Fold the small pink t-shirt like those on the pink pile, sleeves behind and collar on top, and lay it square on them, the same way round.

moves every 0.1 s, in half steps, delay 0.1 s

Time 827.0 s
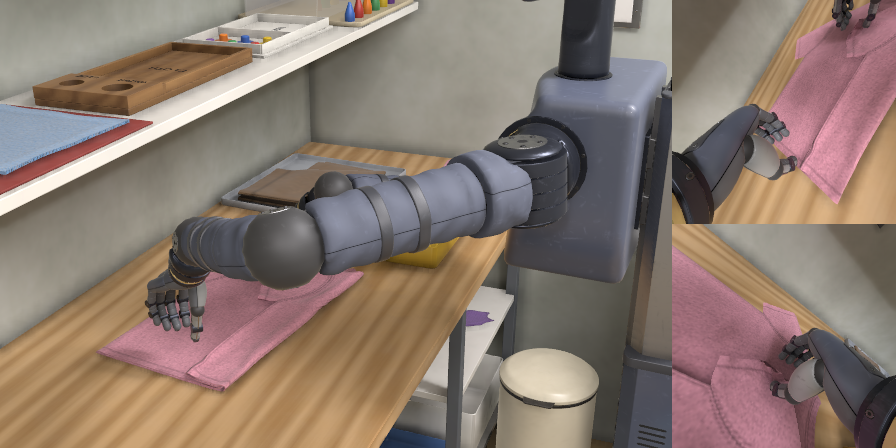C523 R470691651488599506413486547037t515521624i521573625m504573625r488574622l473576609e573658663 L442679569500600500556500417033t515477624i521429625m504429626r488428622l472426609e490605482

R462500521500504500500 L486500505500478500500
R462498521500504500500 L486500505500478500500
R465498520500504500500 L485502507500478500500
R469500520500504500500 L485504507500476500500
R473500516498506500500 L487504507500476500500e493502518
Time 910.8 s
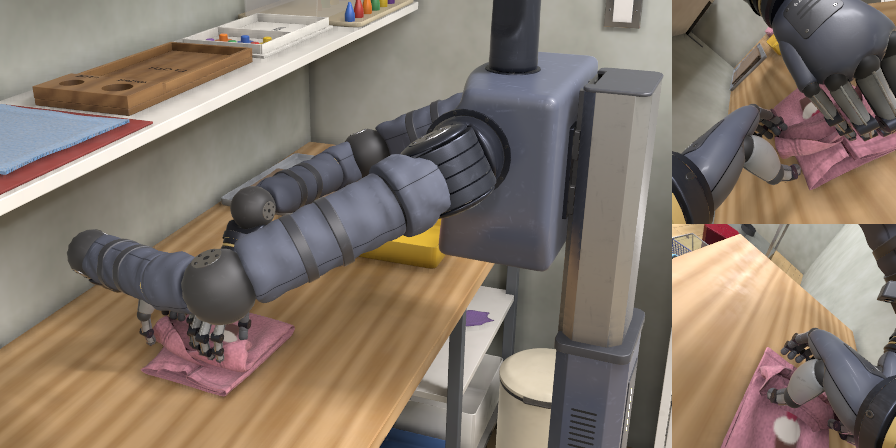C523 R460683564498600497454496411063t515508625i521586625m504586625r487586622l472589609e517633653 L431683579505599509454510412063t515492624i521414625m504414626r487414622l472412609e468625500

R514494523479500511500 L512490525475500512500l500499500
R515498521479500513500 L512498523475500512500l500498499
R513508519479500513500 L511506521475500512500
R511516517479500511500 L511516519477500512500
R509520513483500507500 L507522515481500511500l499497499
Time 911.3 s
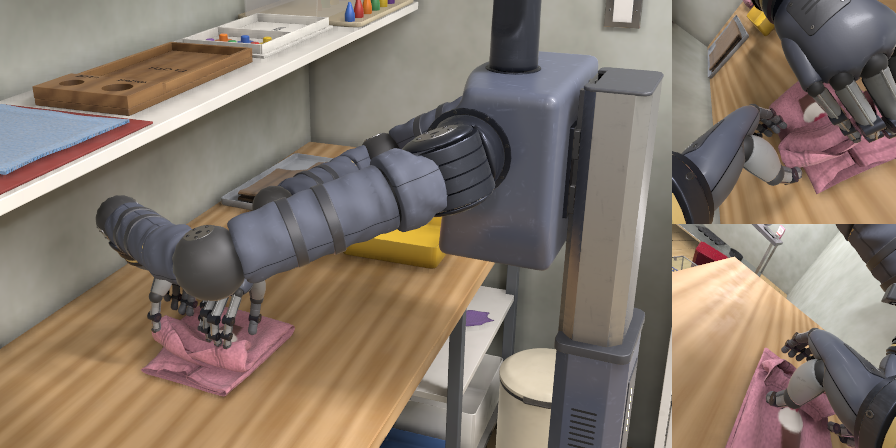C523 R463682569488597479455475414068t515505625i521588625m504589625r487589622l472591609e526640665 L433682585493599487454486412068t515495624i521412625m504412626r487411622l473412610e465620506

R507520509490500505500 L505520508487500507500
R504512502 L502512504494500504500
R502504498498500502500
hold
L502500498
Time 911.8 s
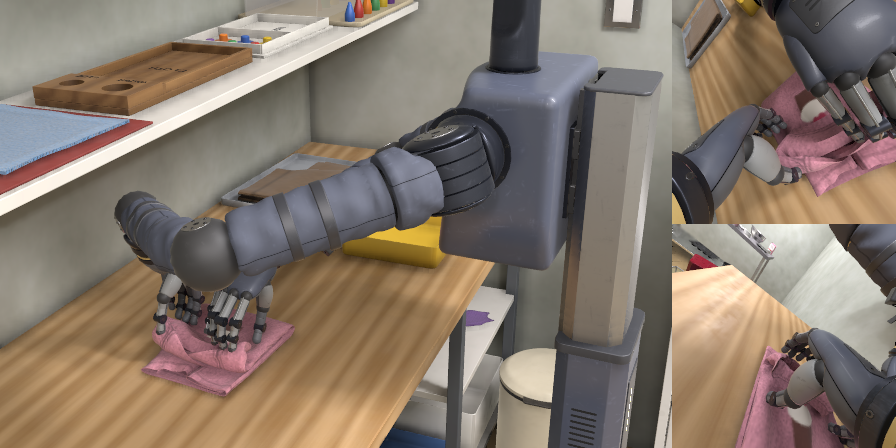C523 R465686571484594470457466417068t515505625i521588625m504589625r487589622l472591609e531645668 L434686587488597477456474414068t515495624i521412625m504412626r487411622l473412610e463620510

hold
hold
hold
Re487480507 L500500500
Re475456514
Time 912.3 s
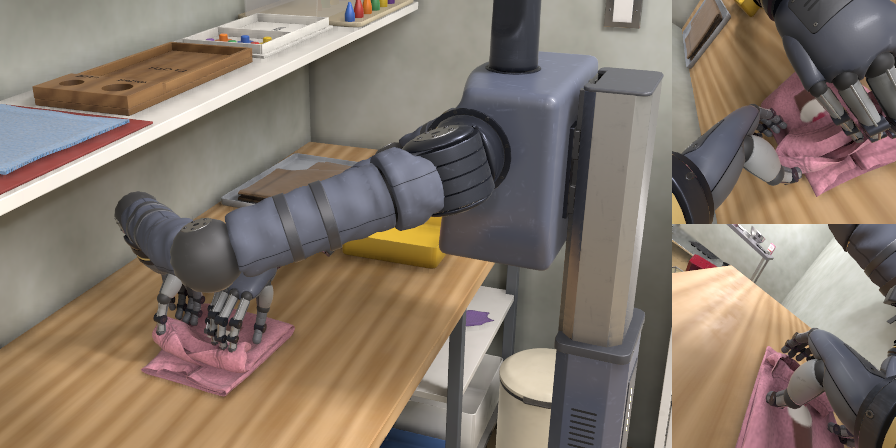C523 R465686571484594470457466417068t515505625i521588625m504589625r487589622l472591609e532645668 L434686586488597477456474414068t515495624i521412625m504412626r487411622l473412610e463620510

Re471444514
R500500500e471442510
Re472440506
Re474446502
R498500498 L498500498
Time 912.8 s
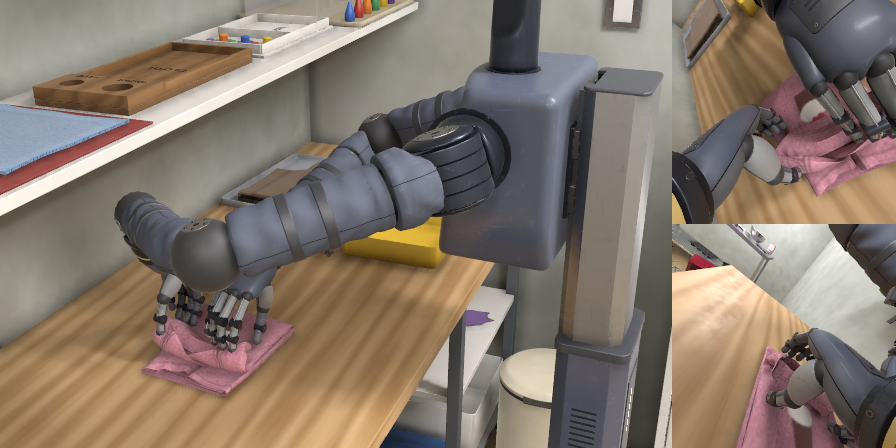C523 R465686571484594470457466417068t515505625i521588625m504589625r487589622l472591609e524631671 L434686586488597477456474414068t515495624i521412625m504412626r487411622l473412610e463620510

R496500494 L496500494
R495498490 L495500490
R493498485 L495500486
R491500483 L493500481
R491500479 L491500479
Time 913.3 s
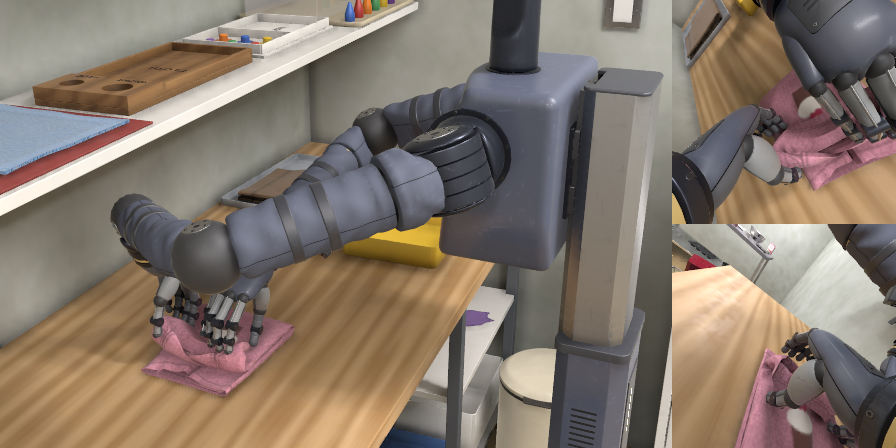C523 R463686568484594470457466417068t515505625i521588625m504589625r487589622l472591609e522628669 L433686584488597477456474414068t515495624i521412625m504412626r487411622l473412610e464620509

R490500477500500498500 L490500477
R486500475 L488500475
R486500473e484494471 L486500473
R486500471 L484500471
R484498471 L484498469e499490490
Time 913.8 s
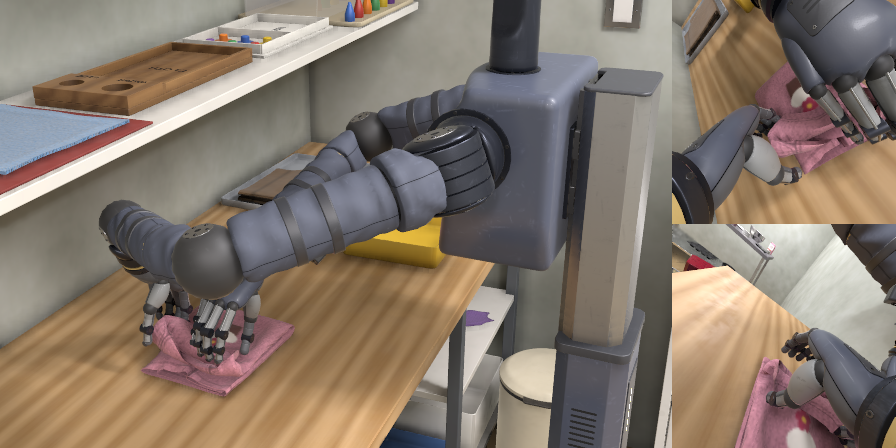C523 R460686562485594470456466417068t515505625i521588625m504589625r487589622l472591609e518628662 L430686577488597477456474414068t515495624i521412625m504412626r487411622l473412610e465620505

R484498471 L486498471
R484498471 L484498471500500500500
R486500471 L486500469
R486500471 L486498471
R484498471 L486498471
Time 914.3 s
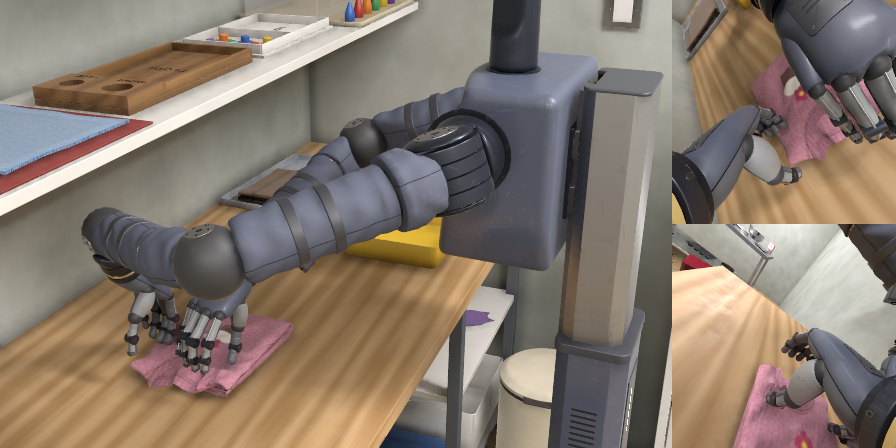C523 R456686554485594470456466417068t515505625i521588625m504589625r487589622l472591609e515629654 L426686569488597478455475414068t515495624i521411625m504411626r487411622l473412610e466618501

R484498471 L484498469
R484500471 L484500469
R486500469 L484500471
R486500469 L486500473
R486500473 L486500473
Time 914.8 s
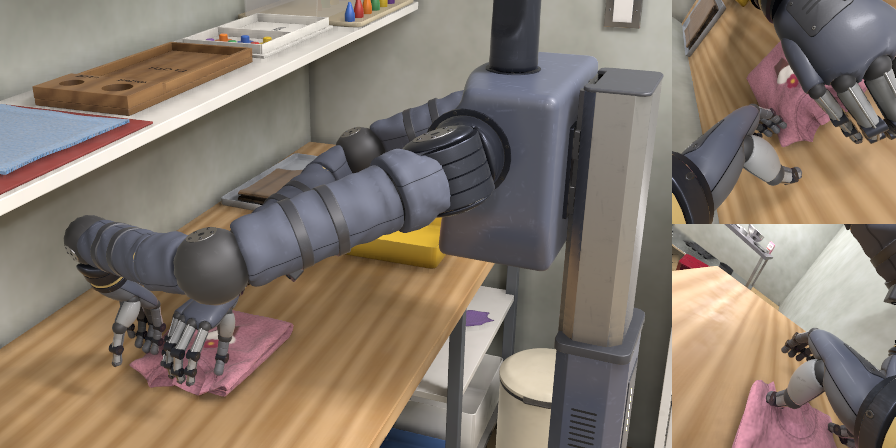C523 R452686545485594470456466417068t515505625i521588625m504589625r487589622l472591609e514630644 L421686561488597478455475414068t515495624i521411625m504411626r487411622l473412609e467618498

R486500475 L488500475
R490500477 L490500477
R491500481 L489500481
R491500485 L491500483
R493500485 L493500485
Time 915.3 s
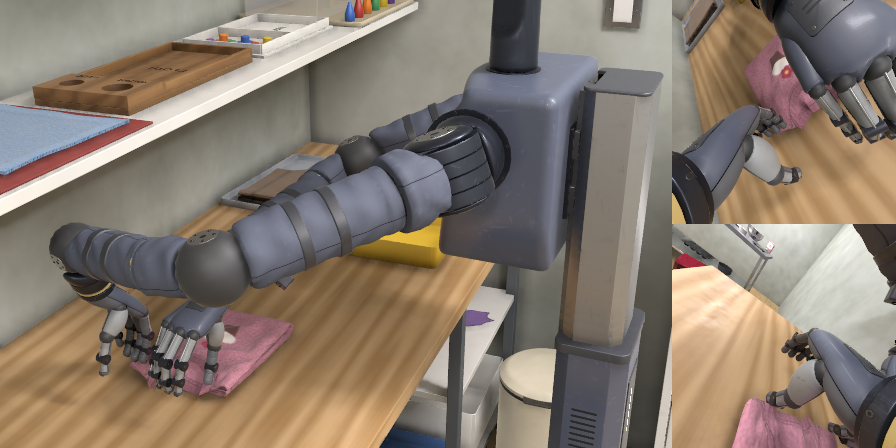C523 R448686539485594470456466417068t515505625i521588625m504589625r487589622l472591609e513632635 L418686555488597478455475414068t515495624i521411625m504411626r487411622l473412609e468618496

R495500490 L495500490
R497500492 L496500494
hold
L500500498
hold
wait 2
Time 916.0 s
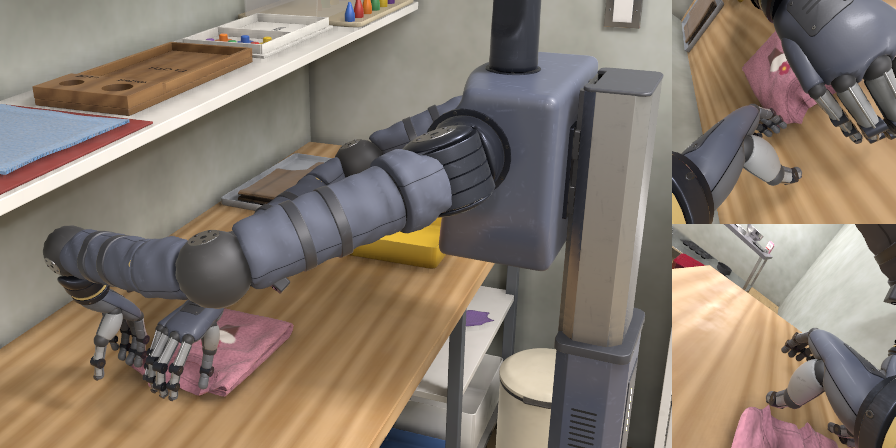C523 R447686537485594470456466417068t515505625i521588625m504589625r487589622l472591609e514632632 L417686553488597477455474414068t515495624i521411625m504411626r487411622l473412609e468618496

Le502508500
L502498502e506526502
Le508538505
L500500500e510538507
Le509538509
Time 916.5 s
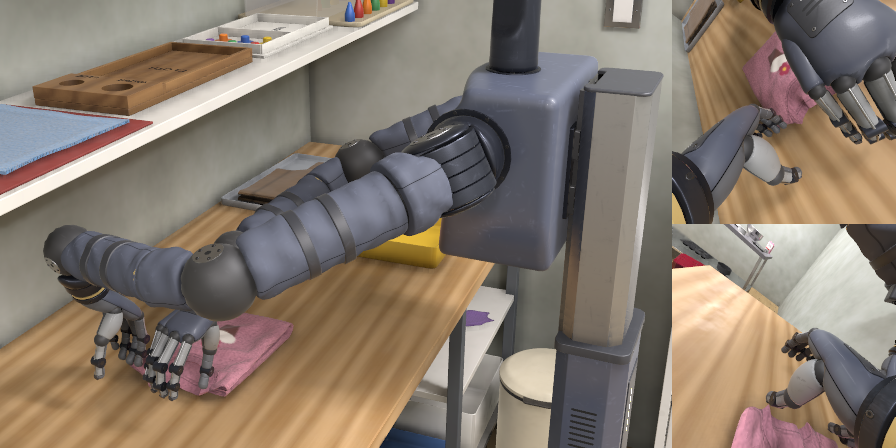C523 R447686537485594470456466417068t515505625i521588625m504589625r487589622l472591609e514632632 L417686553488597477455475414068t515495624i521411625m504411626r487411622l473412609e469622496

Le509538511
Le509540515
Le511540517
Le511538519
Le511538521
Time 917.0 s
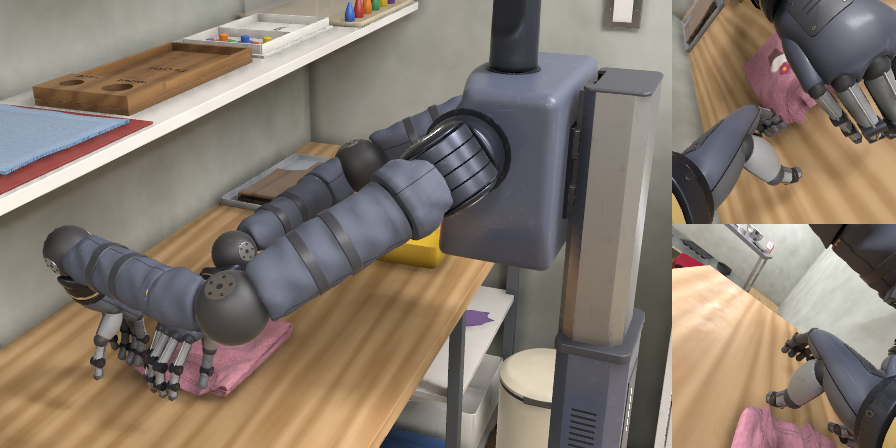C523 R447686537485594470456466417068t515505625i521588625m504589625r487589622l472591609e514632632 L417686553488597478455475414068t515495624i521411625m504411626r487411622l473412609e472633499

Le510538525
Le510538527
L500500500498500500500
hold
Le502504504
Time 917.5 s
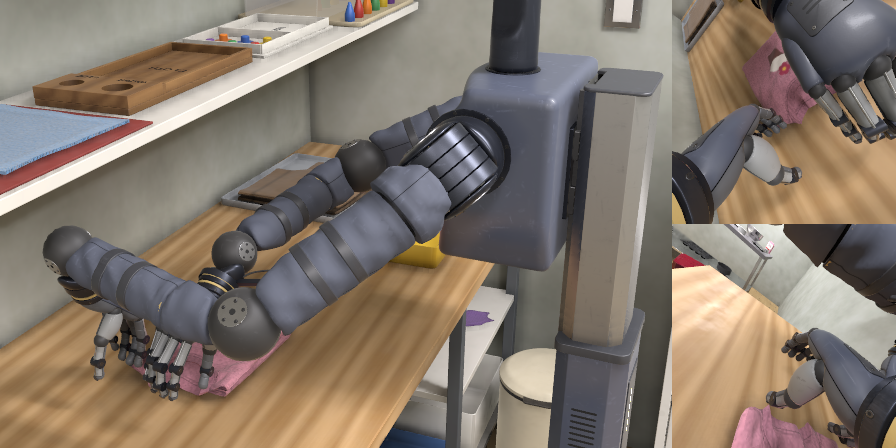C523 R447686537485594470456466417068t515505625i521588625m504589625r487589622l472591609e513632632 L417686553488597477455474414068t515495624i521411625m504411626r487411622l473412609e475642505

hold
hold
R502498502500502500500t500502500i500497500m500497500r500498500l500497501 L502496504t500496500i500503500m500502500r500502500l499500500
R504494502500506500500t500511500i500494500m500489500r500489500l500494501 L502496506t500494500i500511500m500511500r500510500l499508500
R506492502502510498500 L503494508502500500500t500494500r500511500
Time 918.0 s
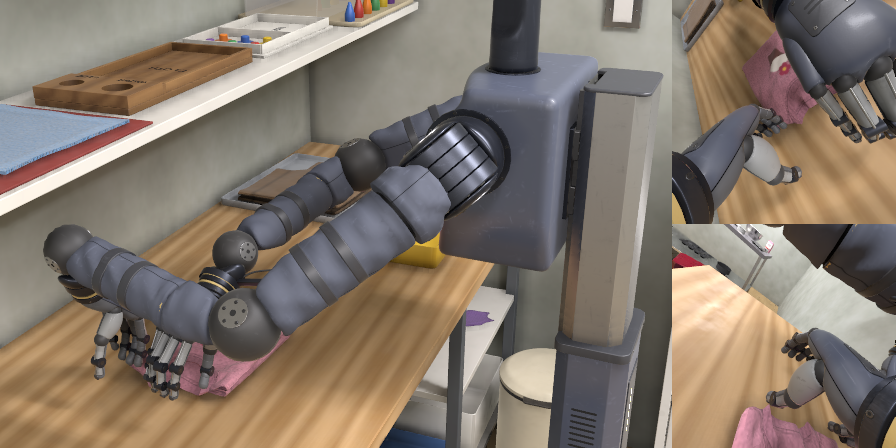C523 R447686537484594470455466417065t515506625i521586625m504587625r487587622l472589609e513632632 L417686553488597477455474414064t515493624i521413625m504413626r487412622l473413610e475642505

R508492505502512498500t500504500i500494500m500495500r500495500l500496500e495486514 L503494508t500495500i500505500m500505500r500505500l500502499
R508490505502512498500t500503500i500495500m500498500r500498500l500497499e499494514 L503492510t500496500i500502500m500502500r500503500l500501499
R510488507502514496500i500499500l500496500e499496514 L505492512t500496500
R512486507502518496500t501510499i500496500m500496500l500497500e505508516 L505490516502500498500t500496500i500503500m500503499l500501500
R511486509504520496500t500502500i500498500m500499500e511526513 L505490516t500498500i500501500m500501500
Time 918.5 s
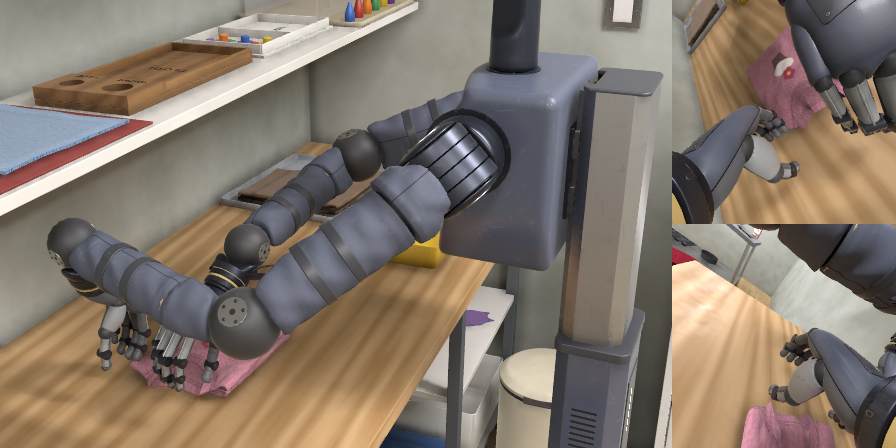C523 R449683539483595474445469422047t515516625i521579625m504578625r487578622l472581609e512629636 L418684556488597478455475414048t515485624i521422625m504422626r487422622l472420609e475642506

R511484509504522496500t500499500 L507490519
R513484511504524496500t500496500 L507490519502500500500
R515484513504526496500 L507488521
R515484513504528496500 L508488523502500498500
R515486515504530496500 L510490525502500498500
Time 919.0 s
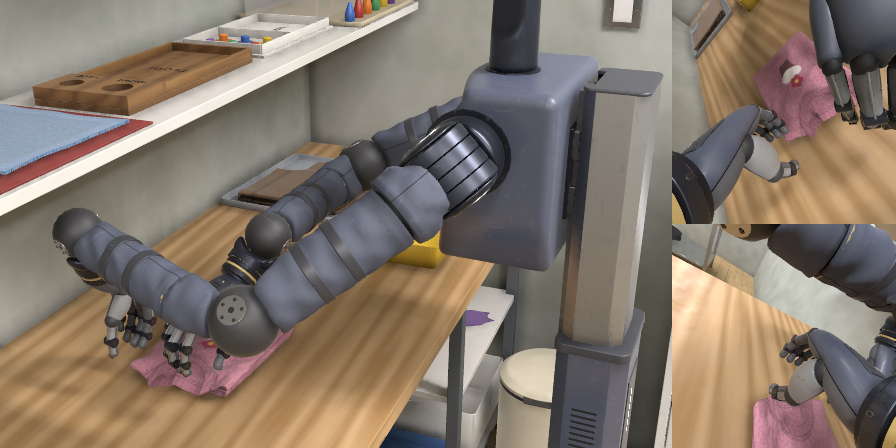C523 R453679542482597481428474436045t515516624i521577625m504577625r487578622l472580609e515635639 L420681561489597480455477414046t515484624i521423625m504423626r487422622l472420609e474642508

R517488517506532494500 L510490527
R517490519506534494500 L510492529502500500500
R519492519504534494500 L512496529504502500500
R519496521502536494500 L514498529502502498500
R520498523501536492500 L514498531502502498500
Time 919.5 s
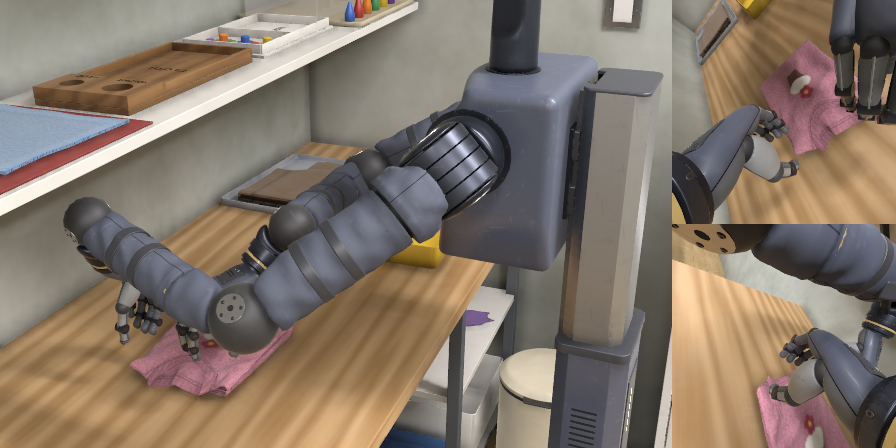C523 R457676547482598491411480460046t515516624i521577625m504577625r487578622l472580609e517639638 L423680568490598482454479413046t515484624i521423625m504423626r487422622l472420609e474643511

R520496525501536492500 L514498531
R520496529501536492500e504506494 L514498531500502500500
R520498529501536492500e504506494 L516498531500502500500
R520500531500536494500e505510492 L516498531502504500500
R520498529501536492500e500504494 L518500529
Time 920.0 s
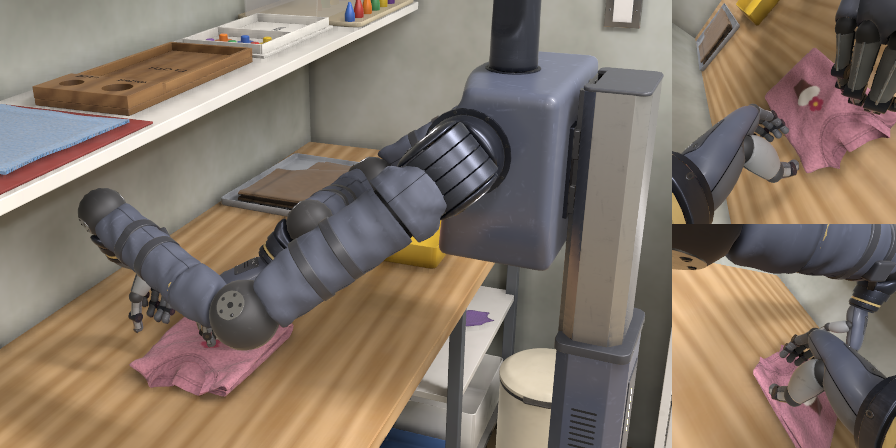C523 R463676555487599496401486493046t515516624i521577625m504577625r487578622l472580609e519642636 L427679577490598483453480414046t515484624i521423625m504423626r487422622l472420609e473644516

R520498531501538492500e492488497 L518498531502502498500
R518498533501538492500e494488498 L518498531
R516500535501536492500e498498496 L516500531500502500500
R516500535501536492500e494490500 L516500531500502500500
R516498535501536492500e492484501 L518500531502504500500
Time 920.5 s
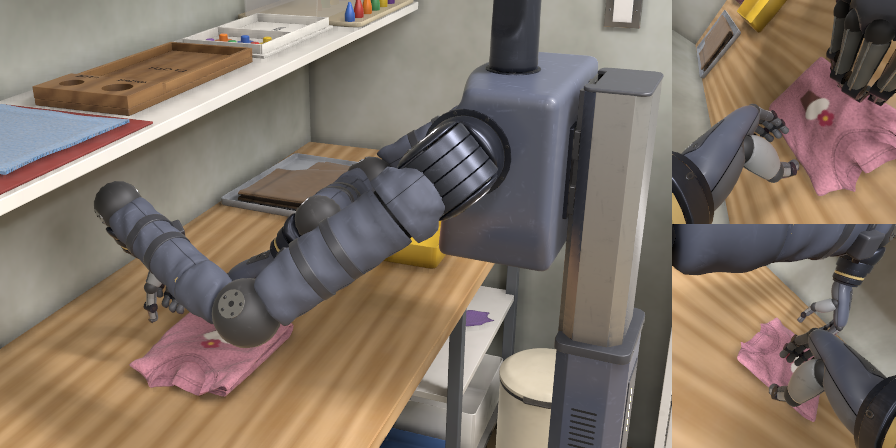C523 R468676564493600499404493527046t515516624i521577625m504577625r487578622l472580609e518642635 L431679585490598484451481415046t515484624i521423625m504423626r487422622l472420609e474646520

R514498535501536492500e490480503 L518498529
R514500533501536492500e486474505 L518500529500502498500
R512500535500536494500e485474507 L516500531500502498500
R510500535498536496500e491480507 L516500529500502498500
R509502537496538500500e493482514 L516500529498502496500
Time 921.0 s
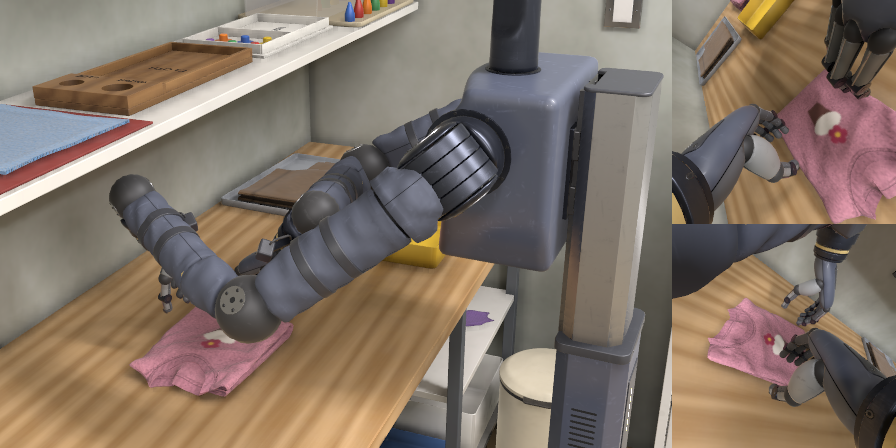C523 R472675574498600500418499558046t515516624i521577625m504577625r487578622l472580609e515636636 L436679593491598485449482416046t515484624i521423625m504423626r487422622l472420609e474647525

R511502537494536504500e497490518 L516502531498502494500
R512506535494536506500e501498520 L516504531498502494500
R510508535492536505500e497488520 L516504529496502494500
R510510535494534506500e493478520 L516506527496502494500
R508510533494532506500e494478522 L514506527498502494500
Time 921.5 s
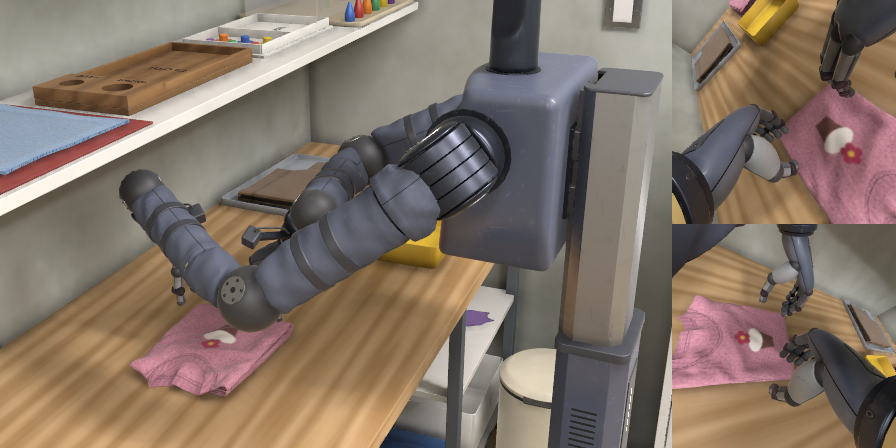C523 R474677583493600494443501582046t515516624i521577625m504577625r487578622l472580609e515633641 L440680601496598482446483418046t515484624i521423625m504423626r487422622l472420609e474647532

R508512531494530506500e497486518 L514506525498502496500
R506512526494528506500e499492516 L512506523498500496500
R506512525496526506500e501496514 L512506523498500496500
R504512524496524504500e501496514 L511506521498502496500
R504512522496522504500e501496512 L511506517498502496500
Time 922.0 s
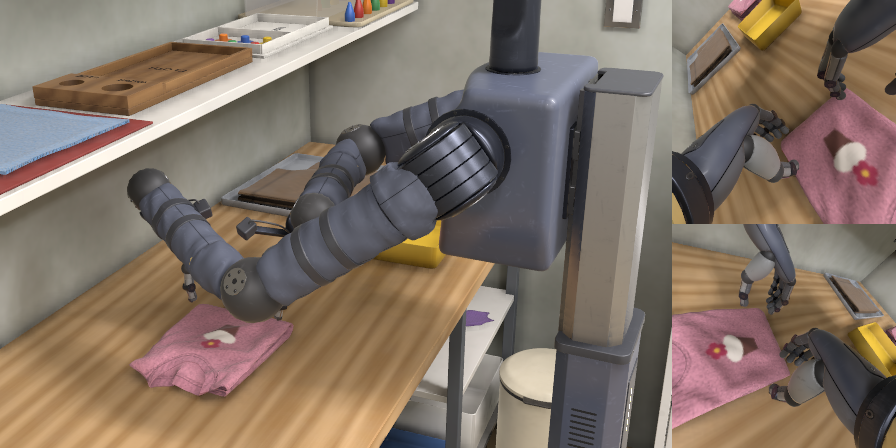C523 R476680591486599492466503594046t515516624i521577625m504577625r487578622l472580609e514630646 L444682608500598481444484418046t515484624i521423625m504423626r487422622l472420609e474647538

R503510520496520504500e503500512 L509506517498502496500
R503508518496518502500e503502510 L507504515
R503508516498516502500e503504510 L507504513498500498500
R503508514498514504500e503504508 L507504511498500498500
R503506512498512502500e503502508 L505502510
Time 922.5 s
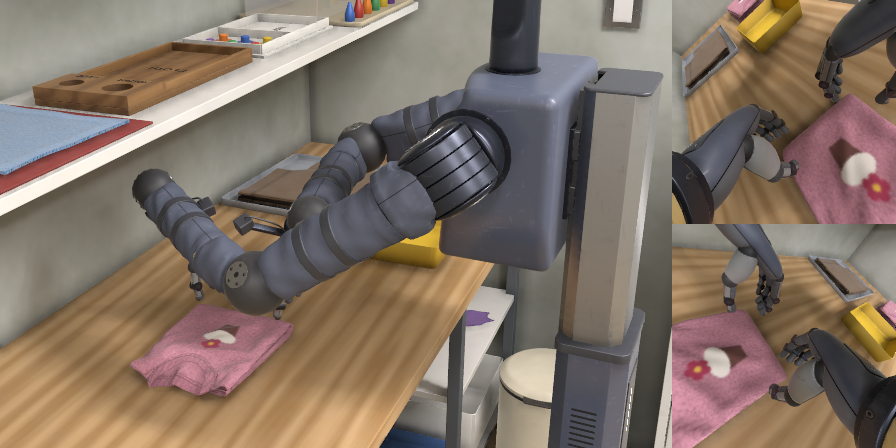C523 R476683596482598491483505598046t515516624i521577625m504577625r487578622l472580609e515630649 L446683612503598479443484419046t515484624i521423625m504423626r487422622l472420609e474646543

R501504510498508502500 L505502508500500498500
R501504508498506502500 L504502506e496494502
hold
R500500500500502500500
L502500500
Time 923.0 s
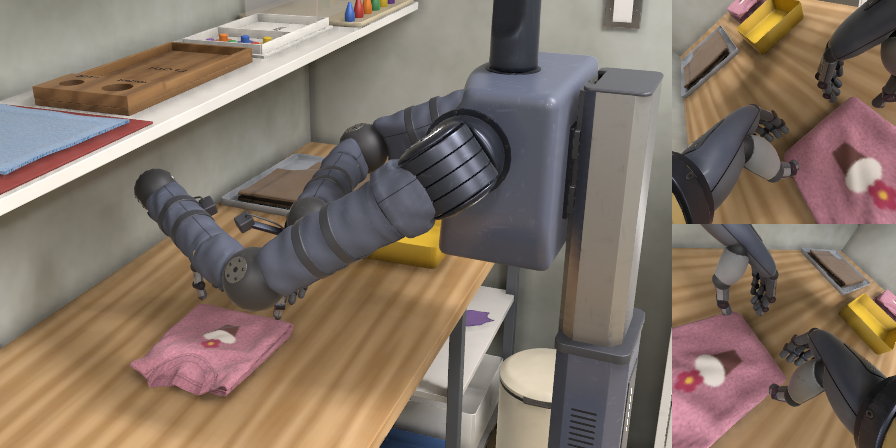C523 R477684598480597491489507599046t515516624i521577625m504577625r487578622l472580609e516631651 L447684613504598479443485419046t515484624i521423625m504423626r487422622l472420609e474645544

R500500500
hold
R498502504 L498500498
R493506508502500498500 L496502496502498498500
R489510509504500498500 L494506494506496496500
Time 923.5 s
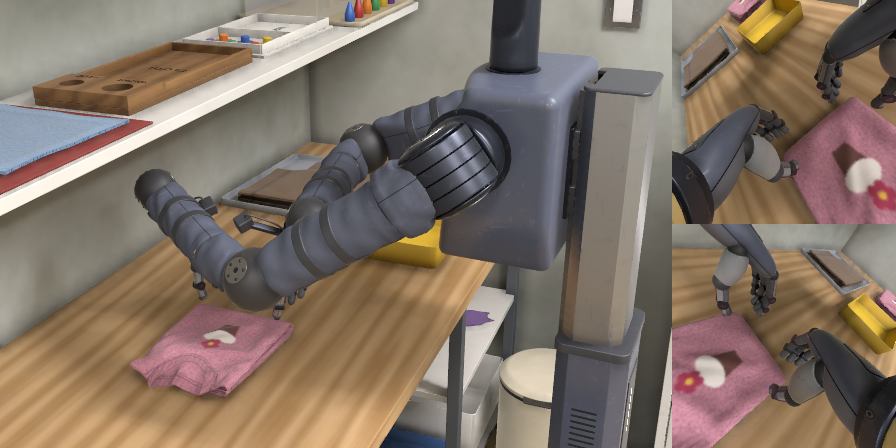C523 R476684598480598491489507599046t515516624i521577625m504577625r487578622l472580609e516631651 L447684613504598479443485419046t515484624i521423625m504423626r487422622l472420609e474645544

R489514511504498496500 L493510491508496495500
R489518511504498496500 L493514491508496495500
R491520509506498496500e504512494 L492516493508494497500
R496522504e507520492 L496520496508494497500
R500522500e510524495 L498524498506496496500
